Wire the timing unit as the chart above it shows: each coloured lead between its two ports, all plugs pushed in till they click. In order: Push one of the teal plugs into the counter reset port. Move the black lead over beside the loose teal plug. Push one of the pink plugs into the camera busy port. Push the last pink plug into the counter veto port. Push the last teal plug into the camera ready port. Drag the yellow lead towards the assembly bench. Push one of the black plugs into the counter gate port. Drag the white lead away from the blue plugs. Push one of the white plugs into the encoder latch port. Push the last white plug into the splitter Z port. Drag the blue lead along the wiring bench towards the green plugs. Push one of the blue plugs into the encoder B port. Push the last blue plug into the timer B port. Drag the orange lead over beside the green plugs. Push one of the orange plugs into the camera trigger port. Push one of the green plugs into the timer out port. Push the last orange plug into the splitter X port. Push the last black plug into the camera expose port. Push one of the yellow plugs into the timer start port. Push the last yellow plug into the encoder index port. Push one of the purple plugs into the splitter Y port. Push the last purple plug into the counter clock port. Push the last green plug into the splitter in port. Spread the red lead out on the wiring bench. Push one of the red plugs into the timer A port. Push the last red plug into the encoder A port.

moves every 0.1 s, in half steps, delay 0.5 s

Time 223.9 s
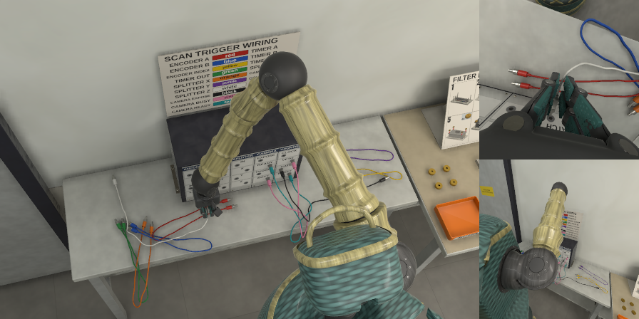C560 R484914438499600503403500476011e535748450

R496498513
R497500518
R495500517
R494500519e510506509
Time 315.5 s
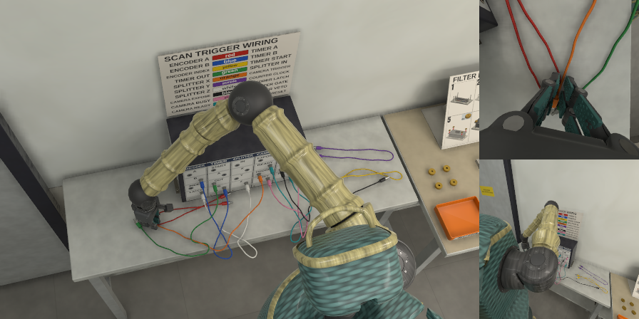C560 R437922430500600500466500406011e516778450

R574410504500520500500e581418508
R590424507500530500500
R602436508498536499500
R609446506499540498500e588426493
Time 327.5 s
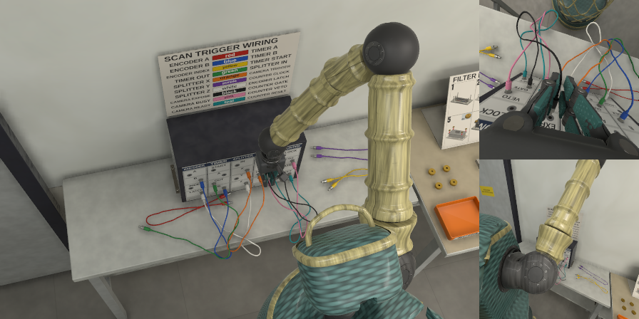C560 R534878450500600502403500477011e586713439

R498500501500498500500
R494500505499496502500
R494500506
R498500508
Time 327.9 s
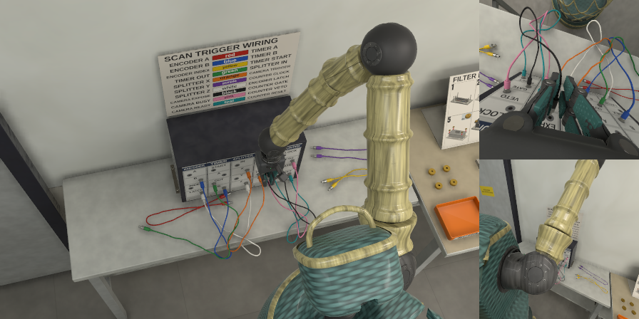C560 R534878450499600502403500477011e586713439

R498500508
R497498510
R496498511
R495498515e510508507
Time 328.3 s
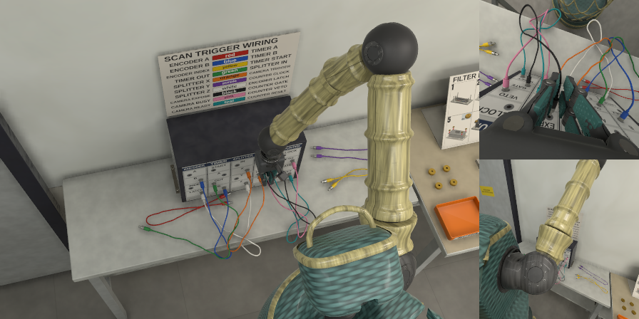C560 R533878451499600502403499475011e587713439

R494498519e508508507
R494500521e505504506
Re499502502
R495500511
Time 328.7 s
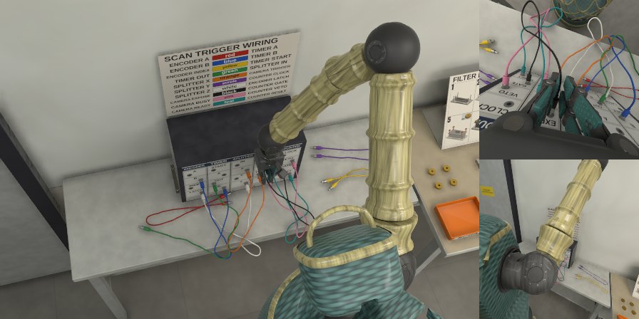C560 R533878452499600501403499475011e588714441

hold
hold
R496500507
R497500503504500501510
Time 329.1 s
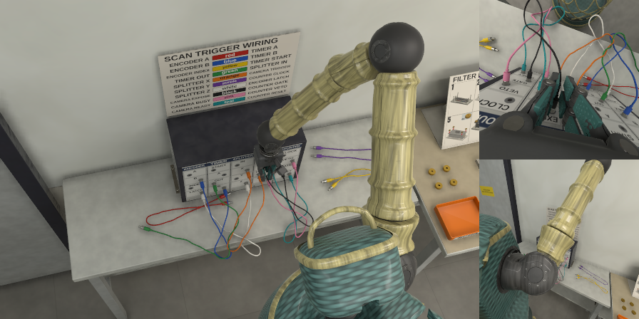C560 R532878455499600501403499475011e591717443

hold
R497498503502498501500
hold
R501498496
R502492492
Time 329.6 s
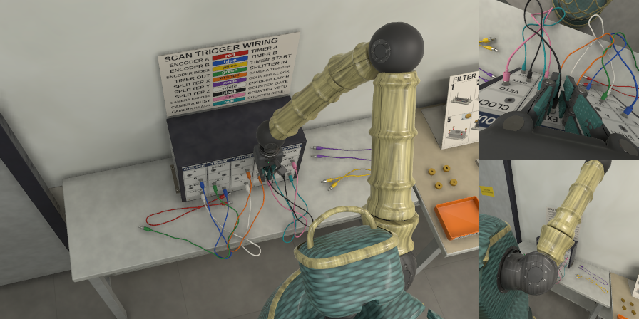C560 R532878455499600501403499476011e591717443

R502482488
R506468481
R514458475500502500500e541476475
R538446472500508500500e568468462
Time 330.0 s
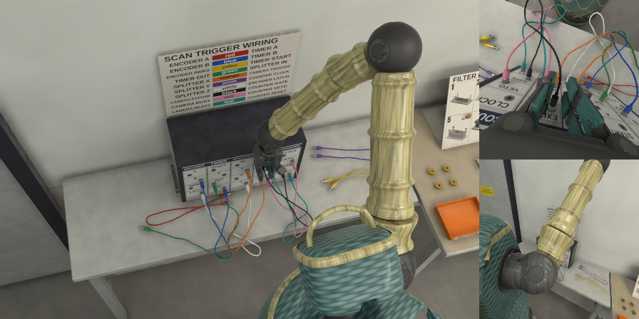C560 R532878455498600502403499475021e590716442

R564442474500516500513e587462447
R593460491498536499500e583466446
R610488510499554498500e562474454
R614512524499564498500e537484467
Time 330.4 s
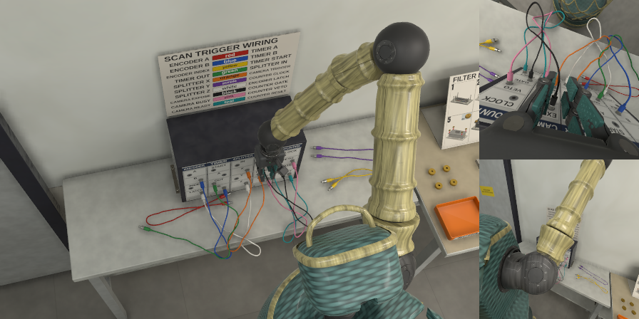C560 R534872451498600502403499475021e595711438

R613528528499566498500e513490483
R606546528501562498500e484500505
R599564526501556498500e458512529
R585580524499548496500e432528552
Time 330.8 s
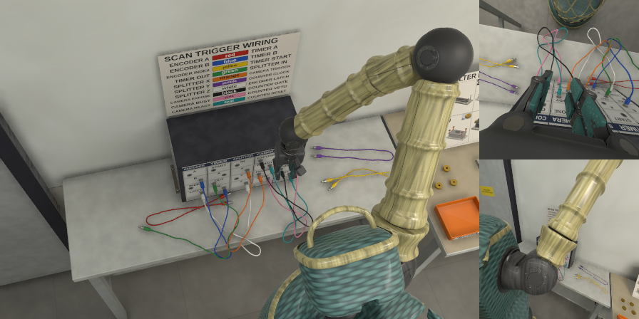C560 R553863449498600502400498501034e613704426

R573592522501542496500e414546570
R561600519501534498500e402562581
R552602514501524498500e398576586
R543600511501514498500e399588584
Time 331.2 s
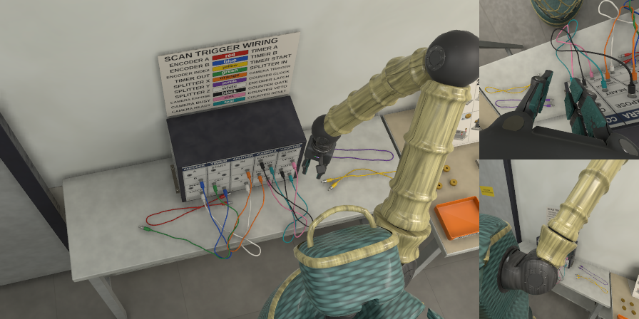C560 R574871454499600502409498541034e615703425

R530598505e407594578
R518584501e418586563
R510564503e437570543
R504536499e461542524
